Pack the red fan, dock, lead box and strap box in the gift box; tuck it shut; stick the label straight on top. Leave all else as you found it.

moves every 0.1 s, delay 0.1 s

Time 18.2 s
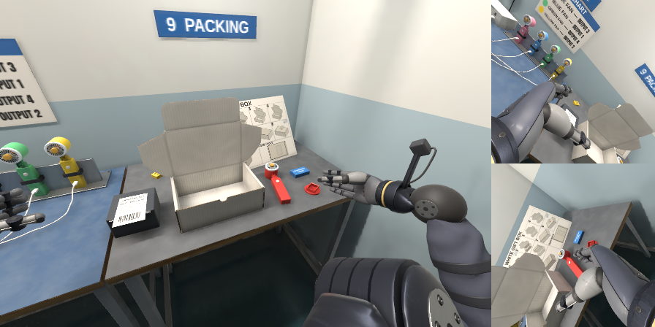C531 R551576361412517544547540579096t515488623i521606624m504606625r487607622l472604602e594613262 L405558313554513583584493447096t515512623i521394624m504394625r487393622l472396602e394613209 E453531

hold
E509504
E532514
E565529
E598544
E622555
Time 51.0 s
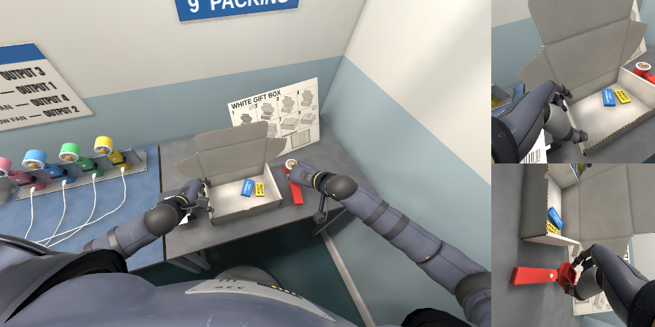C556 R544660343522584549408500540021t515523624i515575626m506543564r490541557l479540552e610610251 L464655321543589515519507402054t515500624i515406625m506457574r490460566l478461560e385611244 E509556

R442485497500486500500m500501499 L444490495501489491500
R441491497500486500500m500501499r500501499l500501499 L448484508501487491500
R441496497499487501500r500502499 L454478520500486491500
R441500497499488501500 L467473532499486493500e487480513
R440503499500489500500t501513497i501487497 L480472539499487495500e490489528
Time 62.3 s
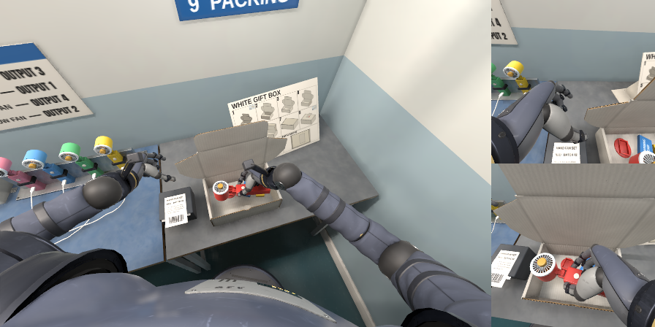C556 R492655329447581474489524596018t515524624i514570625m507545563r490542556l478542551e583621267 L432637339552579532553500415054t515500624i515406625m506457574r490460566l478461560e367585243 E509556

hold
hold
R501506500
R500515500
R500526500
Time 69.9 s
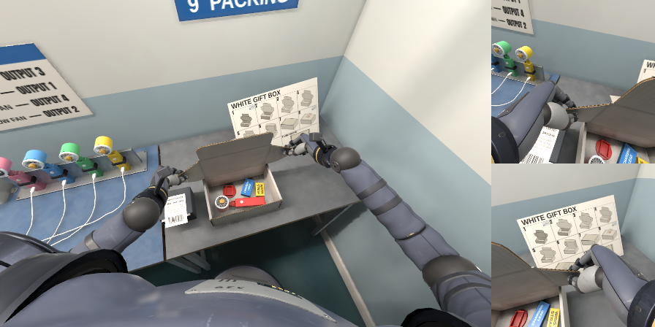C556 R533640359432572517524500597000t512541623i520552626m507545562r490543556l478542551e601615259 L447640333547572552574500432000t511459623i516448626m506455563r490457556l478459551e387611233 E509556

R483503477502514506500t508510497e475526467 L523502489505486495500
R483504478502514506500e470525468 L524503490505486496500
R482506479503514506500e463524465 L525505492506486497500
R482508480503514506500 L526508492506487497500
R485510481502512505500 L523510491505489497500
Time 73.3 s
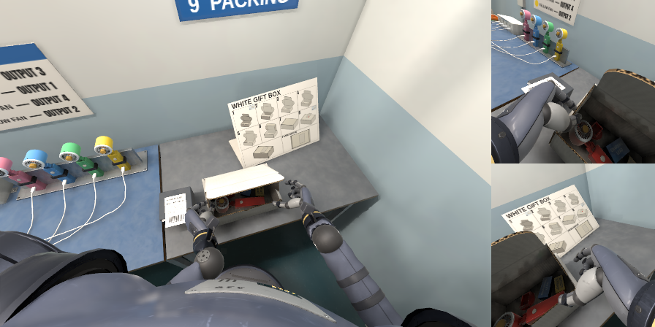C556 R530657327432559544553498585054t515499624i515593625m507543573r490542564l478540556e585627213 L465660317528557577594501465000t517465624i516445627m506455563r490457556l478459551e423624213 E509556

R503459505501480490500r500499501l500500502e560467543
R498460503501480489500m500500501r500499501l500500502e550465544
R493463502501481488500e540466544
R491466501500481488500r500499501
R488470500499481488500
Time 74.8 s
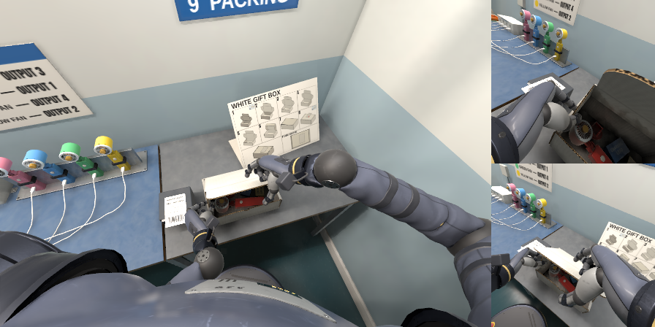C556 R503621312466592480446498584053t515500624i515593625m507543574r490540566l478540559e607600275 L465660317528557577594501465001t516466625i516444627m506455563r490457556l478459551e423624213 E509556

R496511485499497499500
R502515489500499500500
R503517492
R502518494
R502519495
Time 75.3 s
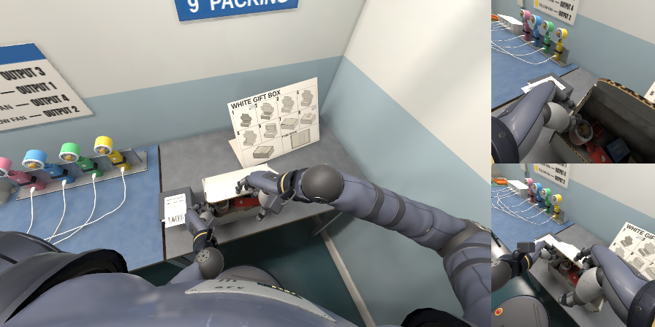C556 R500627304470593478440499580053t515500624i515594625m507543574r490540566l478540559e605603274 L465660317528557577594501465001t515466625i516444627m506455563r490457556l478459551e422624213 E509556

R501520495499502499500
R501521496499504499500
R500522497499505500500i499498501
R499523498500507500500
R498523499500508501500i498498500
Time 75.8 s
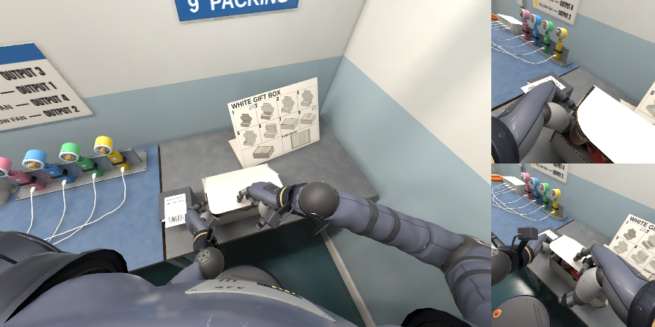C556 R500636301468593480443499582053t515500624i516594625m507543574r490540566l478540559e605607267 L465661317528557577594501465001t514466625i516444627m506455563r490457556l478459551e423624213 E509556

R498522500501509502500
R498521502500510503500e496512482
R497520503500510504500e495511483
R497516503500508503500
R498511503500506502500
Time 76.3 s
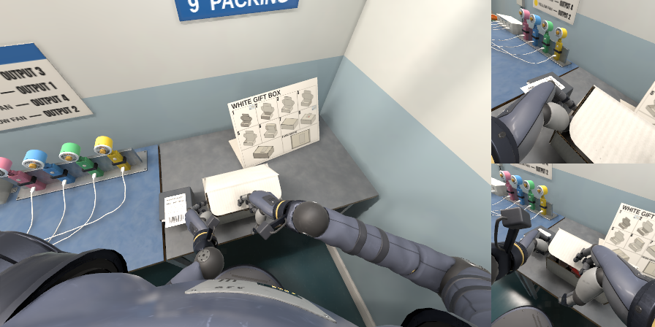C556 R498646302460591487457494590052t515500624i515592625m507543574r490540566l478540559e603614257 L465661317528557577594501465001t514466625i516444627m506455563r490457556l478459551e423624213 E509556

R499506502i499501500
Ri499502500
R501502501499501500500i499503500
hold
Ri500503500 Lt499489497i503515495
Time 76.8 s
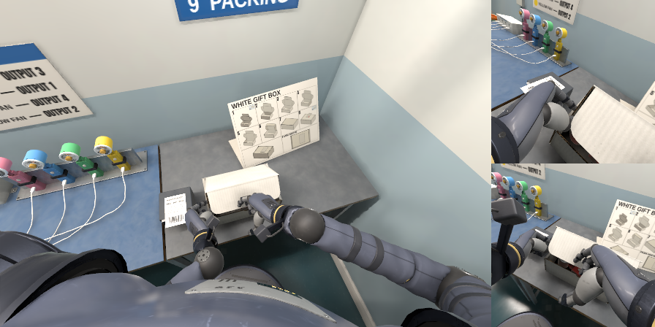C556 R497649302457590490462492592052t515500624i515591626m507543574r490540566l478540559e602616254 L465661317529557577594501465001t514466625i516444627m506455563r490457556l478459551e422624213 E509556

Ri500503499 L501500499t500496499i501505498
Ri500504499 L501500498t500501500i500499500
Lt500502500i499499500
Lt500504500i500498500
L500500496t500504500i500498499
R500501502i499504499 L499500492t500512500i499487498m500501505r500502504l500501502
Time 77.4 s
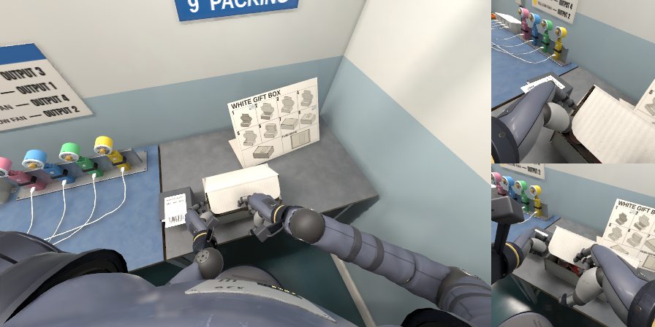C556 R497649302457590490462493592052t515500624i515592625m507543574r490540566l478540559e602616254 L465660317530557576593500464005t514468625i516440627m506455563r490457556l478459551e422624213 E509556

L497500486t500517499i499480498m500501504r500501503l501502505
Ri499505499 L493499482t500523499i499476499m500501508r500502507l500501504
Ri499505500 L483496485t501525500i500477500m500500506r500501504
L474495494499501500500i500482500m500500506r500500504l500500502
L467497510494503498500t500508500i500490500r500500502e465489508
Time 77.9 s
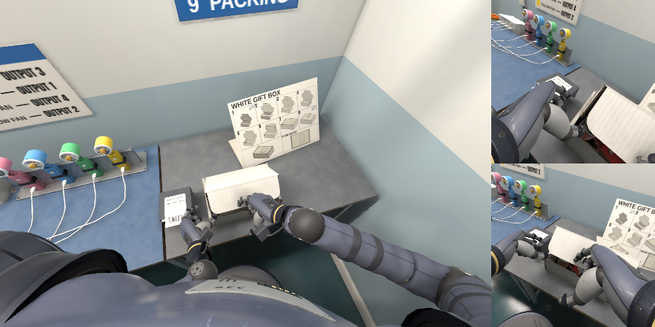C556 R497649302457590489462493592053t515500624i515593625m507543574r490540566l478540559e602616254 L462660310530558576593500463044t514494625i515414626m507457571r490459562l478460556e417619207 E509556

Ri499505499 L465499525489507497500r500500502e457492525
L471498536485511496500m500500501r500500502l500500502e453494540
L478498542483513495500r500500502e452493554
L486497543482514494500r500501501e454489565
L493496543481515494500l501500501e461484569
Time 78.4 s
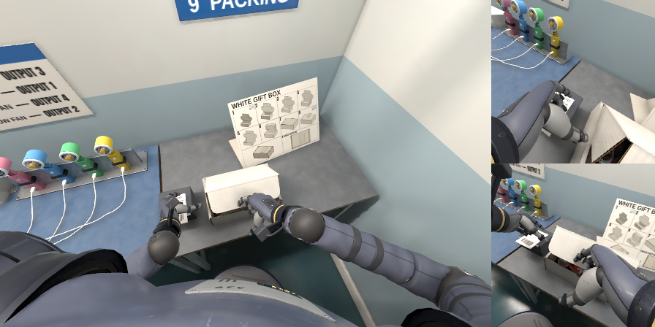C556 R497649302457590489462493592053t515500624i515593626m507543574r490540566l478540559e602616254 L446659323544569557586485451057t514502625i515404626m506457574r490459565l478460558e394614223 E509556

L500495541480515493500e471483569
L507494539480515493500
Ri499505498 L517493536481516493500l500501501
L526492533481516493500
L536493528481515494500
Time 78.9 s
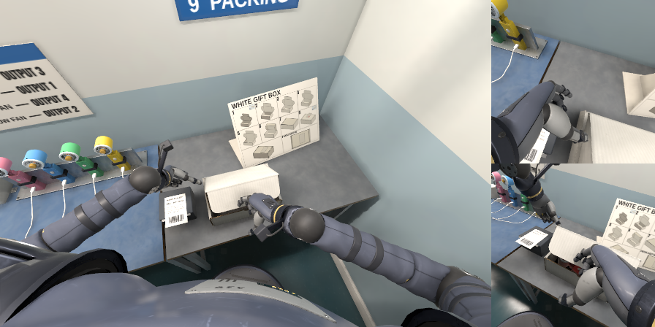C556 R497649302457590489462493592053t515500624i515593626m507543574r490540566l478540559e602616254 L449656343564575515566456439057t514502625i515404626m506457574r490460566l479461559e382607259 E509556

L544495522482514496500
L548500515484514497500
Ri500504500 L548505508485513498500
L539511502488510499500
L527515498492507500500
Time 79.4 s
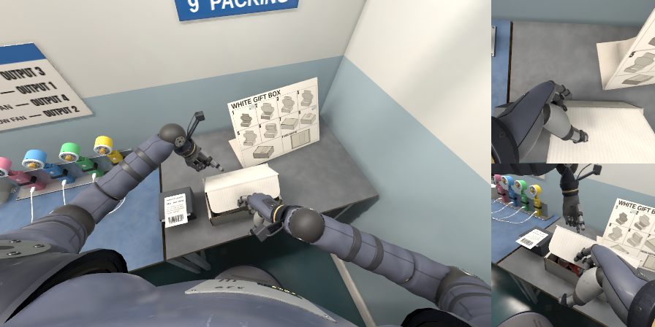C556 R497649302457590489462493592053t515500624i515594625m507543574r490540566l478540559e602616254 L472655352568568473546432443057t514502625i515404626m506457574r490460566l478461560e400613287 E509556

L515513495
Ri499503499 L506508493
L502504492
R500501501 L501501494
R499503502500503501500 L501501496502500501500
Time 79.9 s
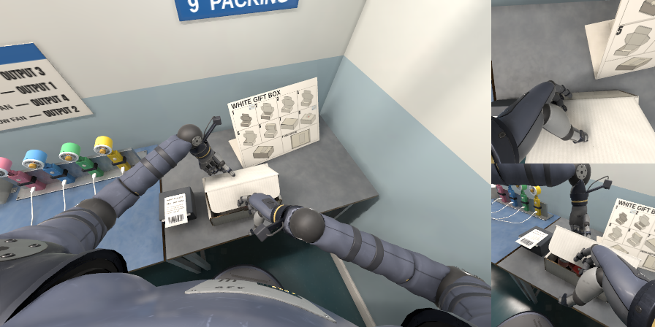C556 R497649302457590489462493592053t515500624i515594625m507543574r490540566l478540559e602616254 L480660349566566465542428445057t515502625i515404626m506457574r490460566l478461560e407615290 E509556

R497507502501505502500 L501501497504500502500t499501499
R496510503501505502500i499504500 L501502496505500502500t499499500i500503501
R497511505501504503500 L502502497505500501500t499493501i500508501m500500498r500499498l501499498
R497512506502503504500 L502502497505501501500t499491501i501510501m500500497r500500497
R497513507502503503500i500506499 L501503497505500502500t499494501i500507501m500500497r500500497l501500497
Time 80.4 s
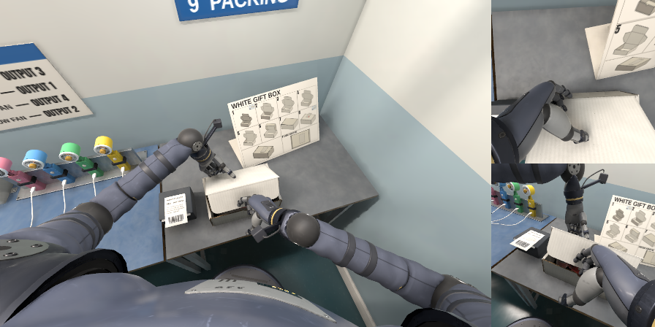C556 R496653304454588493469491595052t515500624i514591626m507543574r490540566l478540559e600619250 L480660348565569469543432440055t516501625i515405626m507457574r490460565l479461560e406616288 E509556

R497512507501503503500i500507499 L501503496505500502500m500500497r500500497l500500497
R498511507501502503500 L502503496506500502500t499495500m500500497
R498511504502501502500i501507498 L502504495507500502500m500500497r500499498l500499498
R499510502503500502500i501507498 L502504495507500502500i500505500r500499498
R500509500503500501500 L502505495507500503500
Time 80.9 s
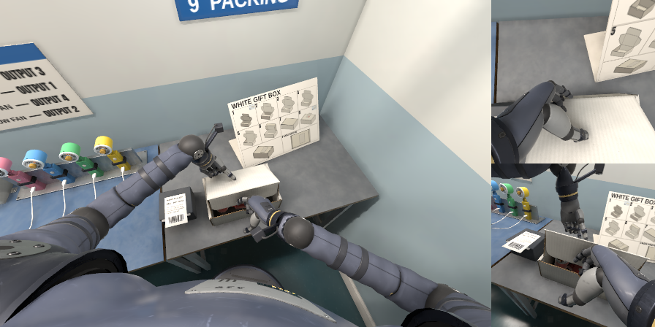C556 R495660307449586498473486595052t515500624i514592626m507543574r490540566l478540559e597622246 L480661347563574477545440434053t517500625i515407626m507456569r490460561l479460555e404617284 E509556

R500508499502500501500 L502505495507500503500i500506500m500499499l500500499
R500506498502500501500 L502505495507500502500m500499498r500499499
R501505497 L502506495508500503500t498496500i500503500
R501502496 L502505495508500504500t498497500i500502500m500501500e497501493
R501500496500500500500 L503503496509500504500t498498500i500501500m500501502r500500501l500500501
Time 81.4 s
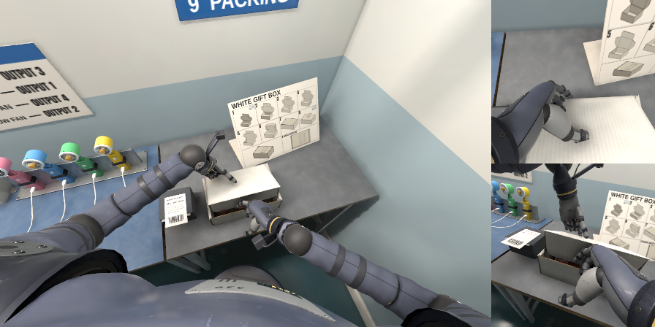C556 R495664305448585501474483595053t515500624i515593625m507543574r490540566l478540559e597623241 L480662346560579487547451426053t518500625i515408626m507456566r490458559l478460554e403618281 E509556

R501499496 L502500497512500506500t497499500i499500500m500501503r500501502
R501498497 L502498497515500507500t497498500i499501500m500500503r500501503l501500502
R501497498 L502499498511500505500t497502500i500496500m500500506r500501505l501501504
Lt496503500r500501505
Ri500506500 Lt496504500r500501503
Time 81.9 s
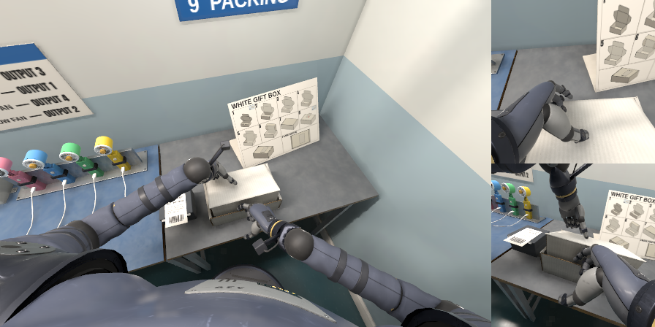C556 R495665303448585501474483595053t515500624i515594625m507543574r490540566l478540559e597623239 L481660346554584502550470419052t518499624i515408626m507457571r490459563l479460557e401618278 E509556

Ll500500501
Lt495505499l500500501
R500499501t500502500i500507498 Lt496504499i500499500
R501498498t500510500i500495499 L502502497505500503500t498494500i500508500
R502497493t500513500i500492499 L503501494511501505500t498490500i500511500
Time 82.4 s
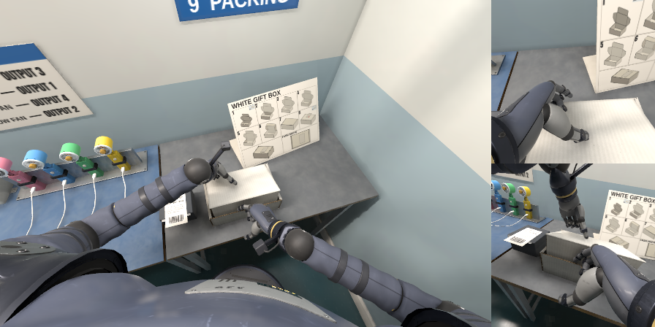C556 R496665303448585501474483595053t515501624i515593626m507543574r490540566l478540559e597623239 L481660346554584503550471419055t517501625i515404626m507457574r491460566l479461559e402619277 E509556

R506492495t500512500i500489500 L504501492515501507500
R510485503498499501500t500511500i500487500 L503502492517500508500t498490500i500510500
R515484520497499501500t500510500i500488500e518485527 L503505492517500508500t498490500i500510500
R519488539496500501500t500509500i500488500e518480539 L504507493517500507500t497490500i500511500
R522493551494500500500t500508500i500488500e515477545 L503507494517500507500t497491499i500512499
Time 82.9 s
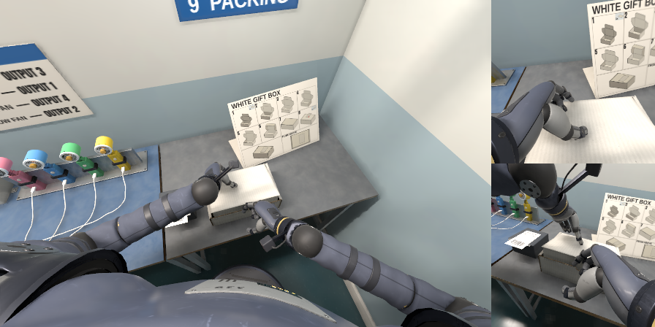C556 R500659305447585499473484595027t515518624i515577625m507543574r490540566l478540559e602619243 L482660344544587524551498414038t518491625i515420626m507457574r491460566l479461559e403622271 E509556

R522496554493500500500t500509500i500488500e511475545 L503507494517500508500t498491499
R522499553493500500500t500509500i500489500e507474544 L503507494513500506500t498490500i500506500
R521499553493500499500t500508500i500495500e503473544 L502507495t498490500i500504500
R519497553494500499500t500504500i501497500e499473541 L501506497502500501500t498497500i499500500
R519494553496500500500t500499500i500498500 L500504499t498497499i501506499l500500499
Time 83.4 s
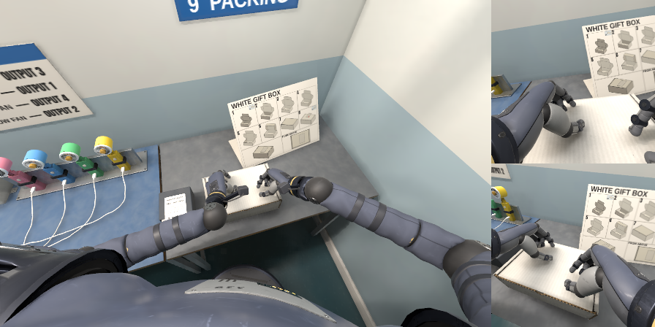C556 R512657333447584489473496596006t515531624i515561626m507543574r490540566l478540559e607605267 L483663341535583544550523416018t518478625i515433625m507457574r491460566l479461559e406625264 E509556

R517493544498500500500t500503499i501494499m500500499r500500499 L500500499t498493498i501511497m500500497r500500498l500500498
R513494530t500501500i500499500m499500500r500501500 L500496499t498489498i502514497r500500497l501500497
R507496515t500502500i500501500 L495488495502501501500m500500497
R503498505 L486481487504502503500t500493499m500500497r500500497l501500497e480490496
L474481475507503505500t499505502i498489503m500500502r500500502l500500502e468483488
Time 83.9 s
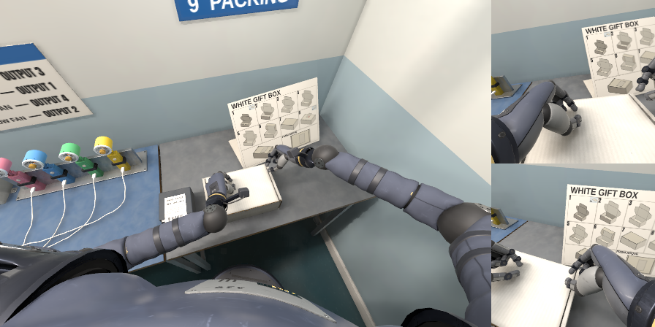C556 R519654352448584485473500596002t515534624i516558625m506543574r490540566l478540559e605596279 L483661339535582545549525416000t516467622i517446622m507457571r491460563l479461557e405625262 E509556

L464486466510504507500m500501503r499499503l500500502e459476479
L458493461511505510500r499499504
L457499459511504512500m499500502l500500502
L458503457511503513500r500500501
L460505456512502513500i500499500l500500501e475473480
